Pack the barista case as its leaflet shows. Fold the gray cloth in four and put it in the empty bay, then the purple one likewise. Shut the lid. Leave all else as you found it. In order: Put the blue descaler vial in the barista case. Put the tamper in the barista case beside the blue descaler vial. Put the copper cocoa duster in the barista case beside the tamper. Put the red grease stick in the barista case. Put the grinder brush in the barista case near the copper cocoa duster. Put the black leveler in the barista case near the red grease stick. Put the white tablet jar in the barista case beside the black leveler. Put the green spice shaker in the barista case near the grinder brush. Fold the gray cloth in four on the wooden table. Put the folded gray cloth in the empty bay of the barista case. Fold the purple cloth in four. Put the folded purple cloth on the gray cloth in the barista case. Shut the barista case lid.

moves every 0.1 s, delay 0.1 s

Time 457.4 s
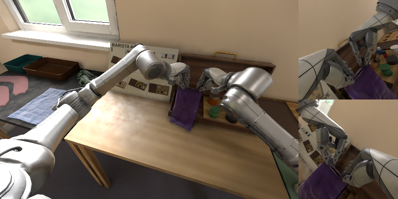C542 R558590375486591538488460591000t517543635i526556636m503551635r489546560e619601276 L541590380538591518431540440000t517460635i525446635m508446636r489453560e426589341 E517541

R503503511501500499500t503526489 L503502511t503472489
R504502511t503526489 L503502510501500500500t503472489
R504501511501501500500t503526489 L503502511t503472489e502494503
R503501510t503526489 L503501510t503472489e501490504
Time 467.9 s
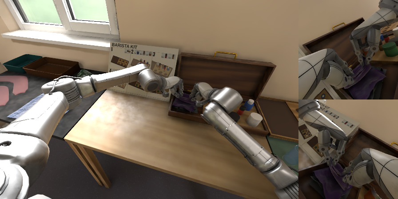C542 R557616385488592538493461592000t517543635i526556636m503551635r489546560e609613273 L541617393539591515429540443000t517460635i525446635m508446636r489453560e421576344 E517541

R496507492t503526489 L496506492t503472489
R496508492499500501500t503526489 L496507492t503472489
R496508492t503526489 L497507492499500500500t503472489
R497506492499500500500t503526489 L497506493t503472489
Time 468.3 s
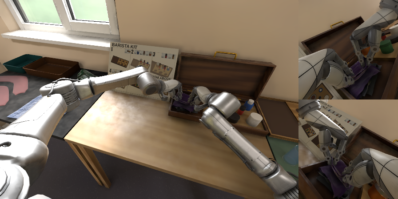C542 R556620382487592537494462592000t517543635i526556636m503551635r489546560e608616271 L539620390538591514428539442000t517460635i525446635m508446636r489453560e419578343 E517541

R497506493499500500500t503526489 L497505494499500501500t503472489
R498506494499500500500t503526489 L498505494t503472489
R498505495499500500500t503526489 L498505494499500501500t503472489
R498505495499500500500t503526489 L498505494t503472489
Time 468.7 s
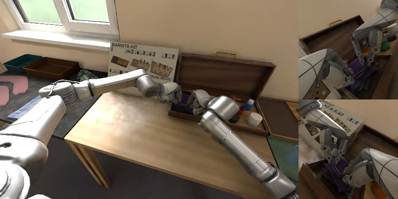C542 R554623380487592536494463593000t517543635i526556636m503551635r489546560e607618269 L538623388538592513428538442000t517460635i525446635m508446636r489453560e418579342 E517541

R498505495t503526489 L498504495499500500500t503472489
R499503496499500500500t503526489 L499502497t503472489
Rt503526489 L499500498t503472489
R500500498t503526489 Lt503472489
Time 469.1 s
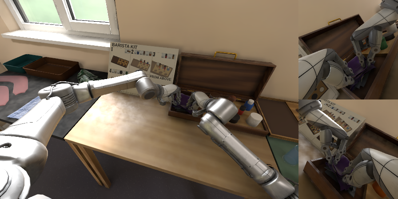C542 R554624378487593535494464593000t517543635i526556636m503551635r489546560e607619268 L537624387538592512428537441000t517460635i525446635m508446636r489453560e417580342 E517541

Rt503526489 Lt503472489
Rt503526489 L500499499t503472489
Rt503526489 Lt503472489
R500499500t503524490i496485494m503491494r500500501 Lt503474490i497512495m498512493r500501500
R500498501t501514495i498492497m503498498r500499504 L501498500t502483494i499505498m498505496r500502504
R500498502t500504498i499499499m502502499r500499507 L503498501t501492498i500499500m498500498r500503508
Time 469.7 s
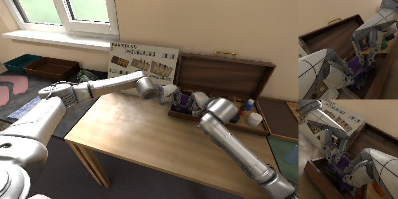C542 R554625378487593535494464593000t517544635i526556636m504552635r489546560e607619268 L537624387538592512428537441000t517460635i525447635m509446636r489453560e417580342 E517541

R500498502t499496500i499508501m500508500r500498509 L503498501t500500499i500491501m499494499r500500508
R500497502t500500499i499501499m501504500r500498507 L503497500t501497499i500496500m500497499r500501506
R500497502t499497500i499503498m501506500 L503497500t500501499i499494499m500495500r500501504
R500497502i500501499m500502500 L503497500i500498500m499498500
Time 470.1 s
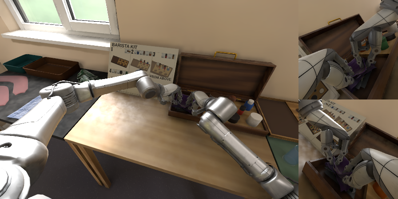C542 R554624379487593534494465593001t517542634i526560636m507559635r489544570e607619269 L538624388537592512428537441000t517458635i526441636m507441635r489455569e418580342 E517541

R500497503t499495500i500505500m500505500 L502498501t499505500i500495500m500496500
Rt499493500i500507500m500507500 L501498500t499508500i500493500m500494500
R500498498t499491500i500509500m500509500 L499498497t498510500i500491500m500491500
R500498494m500506500 L497497495t499507500
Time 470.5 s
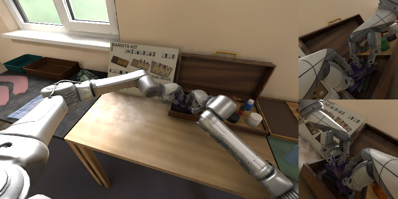C542 R553624381487593535494464593011t516537634i526564635m507565635r489543571e606618270 L539623388537592512428537441010t516462634i525436635m507436635r489457572e419579342 E517541

R501497493 L496497494
R501497493 L497497494
R500497494 L497497494
R500497494 L497496494
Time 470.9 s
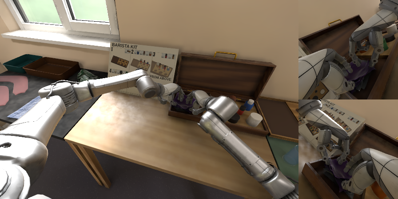C542 R554623379487593535494464593024t515531634i526571635m507571635r489543571e607618269 L538622387538592512428537441024t515469634i526430635m507430635r489457572e418579342 E517541

R500496495 L497495494
R500495495 L497493495
R501494494 L497490495
R501491494 L497487495
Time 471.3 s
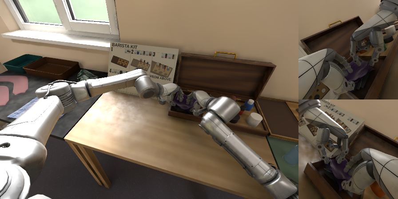C542 R554622377487593535494464593024t515531634i526571635m507571635r489543571e608618268 L537621385537592512428537441024t515469634i526430635m507430635r489457572e416579342 E517541

R500488495 L498485495
R500487495 L497485495t500501500i500499500m500499500
R501487495 L494485494
R502486495t500498500i500501500m500501500 L490485492t500502500i500498500m500498500
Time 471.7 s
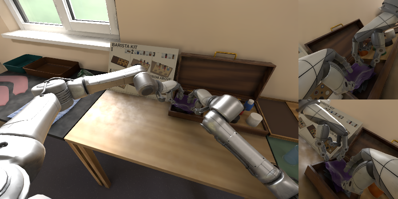C542 R554618375487593535494464593024t515531634i526571635m507571635r489543571e609617268 L535615383538592512428537441024t515470634i526429635m507429635r489457572e414576342 E517541

R504484494e508491502 L488483489
R505482492t500497500i500502500m500503500e510490501 L485481488t500502500i500498500m500498500
R506480490i500502500e511490501 L485480487m500498500
R508479489t500498500i500503500m500503500 L484481487t500502500i500498500m500497500
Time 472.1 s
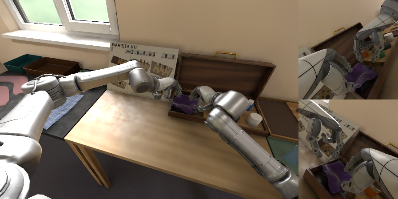C542 R555612373487593535494464593027t515529634i526572635m507572635r489543571e612614269 L530609379538592512428537441028t515472634i526427635m507427635r489457572e408572340 E517541

R508478490t500498500 L484481488i500498500m500498500
R510479491t500498500i500503500m500502500 L484482487t500502500
R512479492501501499500t500498500 L482484486501500502500
R515478493502503498500t500498500m500502500 L478486484502499503500
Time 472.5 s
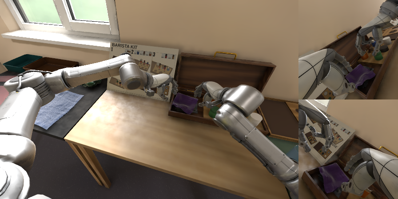C542 R559603369487593535494464593032t515527634i526575635m507575635r489543571e617610269 L523601375538592512428537441033t515473634i526425635m507425635r489457572e401566338 E517541

R517477493503504497500m500501500 L476487483502497503500
R518477494503504497500t500498500i500501500m500501500 L474489482502497503500
R519477494503505497500t500499500 L474489482502497504500
R518477494502505497500t500499500i500501500m500501500 L474489482502497504500
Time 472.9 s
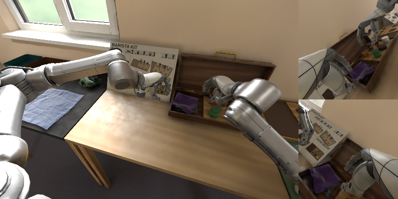C542 R566593366492592539497461592036t514525634i526577635m507577635r489543571e621606269 L513596368534593516429536440033t515474634i526425636m507425635r489457572e392561334 E517541

R518478494502504497500t500499500i500501500m500501500 L475489482502497504500
R516480495502504497500i500501500m500501500 L477489483502497503500
R514483496502503498500 L480491485502498503500
R511487497502502498500 L485493489502498503500
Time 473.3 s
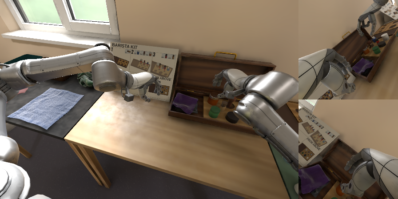C542 R574585365498591542501458591038t514524634i526578635m507578635r489543571e625602269 L502591361528594521430535438033t515474634i526425636m507425635r489457572e383554328 E517541

R507492497 L490495493
R504495498501501499500 L495497495
hold
hold
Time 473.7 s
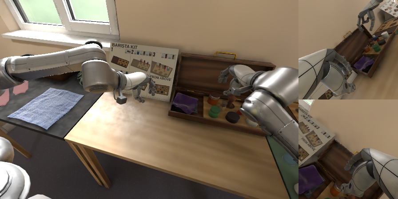C542 R577581364501590544502456590039t514523634i526578635m507578635r489543571e626600269 L497589358526594523430535437033t515474634i526425636m507425635r489457572e379550324 E517541

hold
L500499499
hold
R500496499e501495500 L500495499e502498502
R500488499e501488500 L500488499e502491502
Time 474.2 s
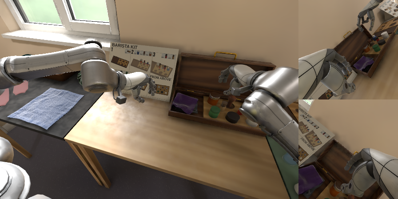C542 R577581364501590544503456590039t514523634i526578635m507578635r489543571e626600269 L497589358525594523430534437033t515474634i526425636m507425635r489457572e379550324 E517541

R500480498e500481501 L500480498e502483502
R500474498e500477503 L500474498e502479502
R501474498e500477503 L500474498e502479502
R501478499e499479502 L501478499e502481502
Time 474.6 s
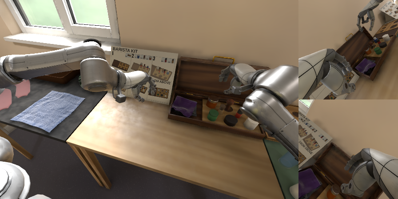C542 R577579364501590544503456590039t514523634i526578635m507578635r489543571e627599269 L497588358525594523430534437033t515474634i526425636m507425635r489457572e379551324 E517541

R500481499e499481500 L501481500e502482502
R500479499e499480501 L500479499e502481502
R500479499e499480501 L500480499e501482501
R500480499e499481500 L500480498e502482501
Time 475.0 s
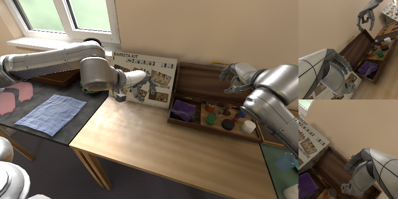C542 R577579364501590544503456590039t514523634i526578635m507578635r489543571e627599269 L497587358525594523430534437033t515474634i526425636m507425635r489457572e379550324 E517541

R500485499e499483498 L500484499e502484502
R501491498e499489497 L500491499e502490502
hold
R500500499
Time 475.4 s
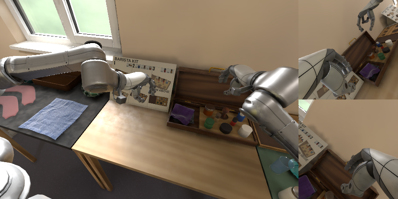C542 R578581364501590544503456590039t514523634i526578635m507578635r489543571e627599269 L497590358525594523430534437033t515474634i526425636m507425635r489457572e379551324 E517541

hold
hold
R501498501499501500500
R503498505t500501500
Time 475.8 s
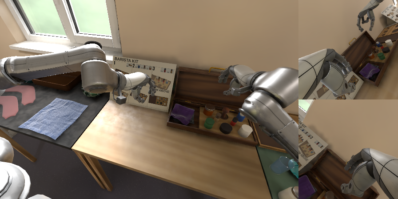C542 R577581364501590544503456590039t514523634i526578635m507578635r489543571e627599268 L497590358526594523430534437033t515474634i526425636m507425635r489457572e379550324 E517541

R505498512499502501500i500499500m500499500
R508497518498503501500t500502500m500498500
R510496525497504500500t500503500
R512496530497505500500t501509498i499496499m500496499r500500498
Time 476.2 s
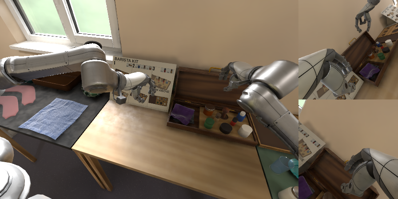C542 R580580371502591541506459591036t514525634i526577635m507577635r489543571e625597272 L497590358525594523430534437033t515474634i526425636m507425635r489457572e379550324 E517541

R514496534497505501500t500502500i500497500m500498500r500500501
R515495536496506501500t500502500i500499500r500500501
R515495536496506500500t500507499i500497500m500496499r500500498
R515495536497506500500t500500501i500499500m500498500r500501500
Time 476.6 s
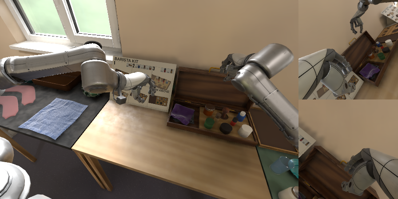C542 R586579385504594535514465593029t515529634i526575635m507574635r489543571e621591281 L497590358525594523430534437033t515474634i526425636m507425635r489457572e379550324 E517541

R514496534497506500500t500499500r500500501
R513497532498505500500t500504499i500497500m500498500r500500499
R511499528499504500500t500499500i500500501m500499500r500500501
R510501524499503500500t500499500i500501500r500500501e490486514
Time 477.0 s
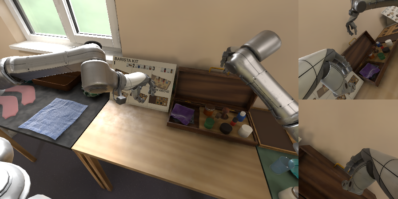C542 R592578400506595530521470593022t516533633i525572635m507571635r489544570e616584290 L497590358525594523430534437033t515474634i526425636m507425635r489457572e379550324 E517541

R509502522499503500500t500506499i500497499m500496499r500500499
R509504522500503500500t500499501i500498500m500500501r500499500
R508506522t500504499i500497499m500498499r500500499
R508506520500502500500t499496501i500500501m500502501r500500501
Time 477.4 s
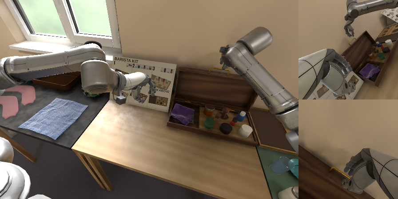C542 R595580410507596527525472593020t516534634i525571635m507570635r489543571e611578296 L497590358525594523430534437033t515474634i526425636m507425635r489457572e379550324 E517541

R506507516
R505507512
R503507508501501500500
R503506504t500499500
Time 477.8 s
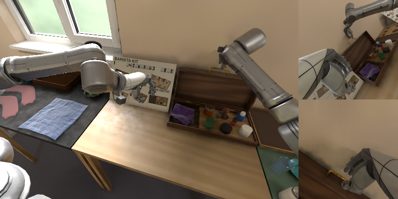C542 R598583417507596527526472592023t515531634i526571636m507571636r489543571e607576299 L497590358526594523430534437033t515474634i526425636m507425635r489457572e379550324 E517541

R502506503
R502508502
R502508502
R502509501
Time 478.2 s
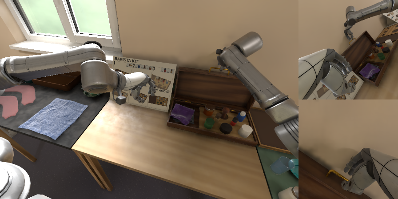C542 R598587419507596527527472592024t515531634i526571636m507571636r489543571e605577300 L497590358526594523430534437033t515474634i526425636m507425635r489457572e379550324 E517541

R501509501
R501509501
R501507501
R501506500
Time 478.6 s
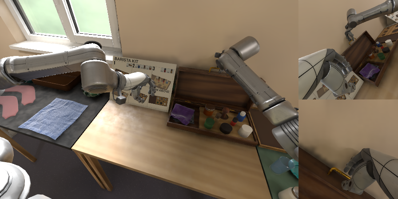C542 R599591420507596527527472592024t515531634i526571636m507571636r489543571e604578300 L497590358526594523430534437033t515474634i526425636m507425635r489457572e379550324 E517541

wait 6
Rm500500499
hold
hold
Rt500501500i500498500
Rt501509498i499494498m500497499r500500499
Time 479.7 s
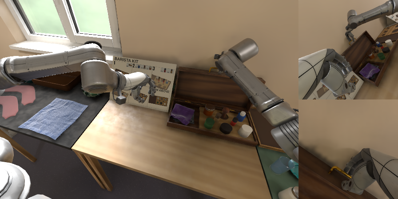C542 R599592420507596527527472592023t515531634i526571636m507570634r489543571e604579300 L497590358526594523430534437033t515474634i526425636m507425635r489457572e379550324 E517541

Rt502520494i499489497m499492498r500500497
Rt503529489i498485495m499487495r500500497
R501499498t502522491r500500497
Rt502524488i498486494m500489495r500500497
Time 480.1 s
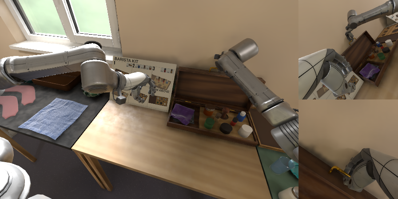C542 R599592420507596527527472592002t518545631i525562634m506563632r489543568e604579300 L497590358526594523430534437033t515474634i526425636m507425635r489457572e379550323 E517541

Rt502524488r500500497
Rt502525488i498484494m499487495r500500497
Rt502526487i497483494r500501497
Rt502527487m499486494r500501497
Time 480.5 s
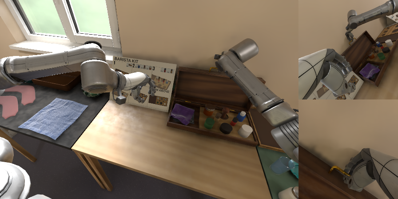C542 R599592420507596527527472592000t518545631i526562634m506562633r489543564e604579300 L497590358526594523430534437033t515474634i526425636m507425635r489457572e379550323 E517541

Rt503528486i497482493m500485494r500501497
Rt503528485m499485493r500501498
Rt503528485
Rt503530485i495483493m499486493r500502499
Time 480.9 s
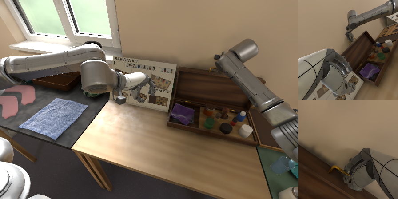C542 R599593420507596527527472592000t518547631i527557634m506557632r489545561e604579300 L497590358526594523430534437033t515474634i526425636m507425635r489457572e379550323 E517541

Rt503529485m501491495
Rt503529485
R500493497t503530484i495484493m499490495
R499493496t503530484
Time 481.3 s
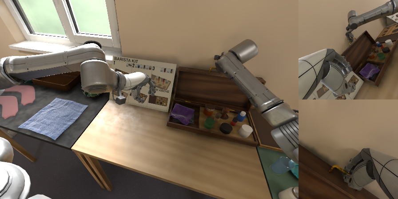C542 R599594420507596527527472592000t518547631i526557634m507556632r489547560e604580299 L497590357525594523430534437033t515474634i526425636m507425635r489457572e379550323 E517541

R499492493501500500500t503530484i496483492
R498491489502500499500t503530484i498482492m498489494
R497491486502500499500t503530484
R496491483502500499500t503531483
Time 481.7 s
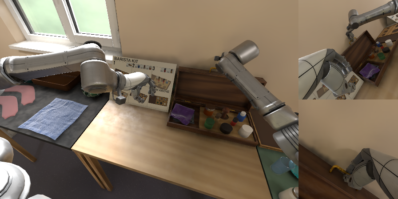C542 R598593417508596528527470592000t518547632i520556634m508555633r489547560e605581298 L497590357526594523430534437033t515474634i526425636m507425635r489457572e379550323 E517541

R495491480502500500500t503532482m498491495
R495491477503500500500t503532482
R494492476503500499500t503532482e511509488
R494493474503500499500t502532482i502484492e511509488
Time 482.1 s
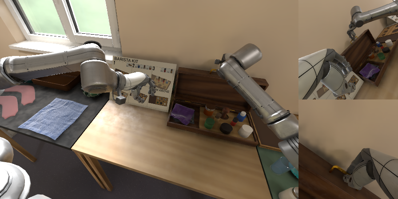C542 R596591410509594532526467591000t518547632i519555634m507554632r489547560e609586293 L497590357526594523430534437033t515474634i526425636m507425635r489457572e379550323 E517541

R494494473503500499500t502532482e510510487
R493491472503500500500t502532482
R493492473503500500500t502532483i497484493m499491495
R493494474503500499500t502532483i496485493
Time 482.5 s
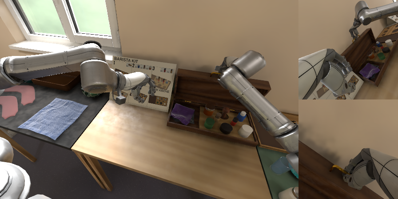C542 R593591400510592537526462589000t518548632i525556634m507554633r489547560e614592286 L497590357526594523430534437033t515474634i526425636m507425635r489457572e379550323 E517541

R494497476502500499500t501532483i496484493m499490495
R494498479502500499500t501532482i497481491
R495498481t501532482m498489494
R496498483501500500500t501532482i497480491m497488493
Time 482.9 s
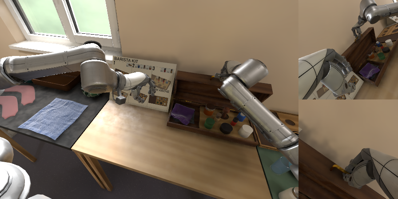C542 R591592392512591540526458587000t518548632i522557635m508555633r489547560e616597281 L497590357526594523430534437033t515474634i526425636m507425635r489457572e379550323 E517541

R498496487502500500500t501532482i499479490
R499496490t501532482m498489494
R499495493t501532482i497481491
Rt501532482i497481491
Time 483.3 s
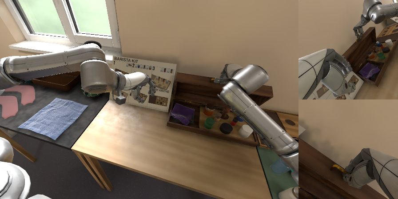C542 R590593389512590542525457586000t518548632i524557635m504553633r489547560e617600278 L497590357526594523430534437033t515474634i526425636m507425635r489457572e379550323 E517541

Rt501532482i495482492m502492495
Rt501532482i494483492
Rt500532482
R500493495t500532482
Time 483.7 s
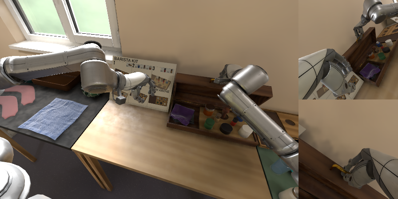C542 R589593389512590541526457587000t518549632i530556635m505553633r489547560e617600277 L497590357525594523430534437033t515474634i526425636m507425635r489457572e379550323 E517541

R500494494t500532482
R500495492t500532482
R500496489501500499500t500531482 L501498497
R500497486502500499500t500531482i491483492
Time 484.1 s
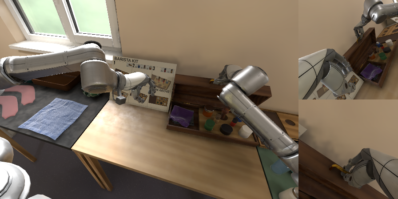C542 R589593387512590542526457586000t519549632i530555635m505553633r489547560e617601277 L497590357526594523430534437033t515474634i526425636m507425635r489457572e379550323 E517541

R499498485t500531482
R499500484502500500500t500531482i491482491
R498501483502500499500t500531483i492481491e504508488
R498503481502500499500t500531483m501491495e504508488
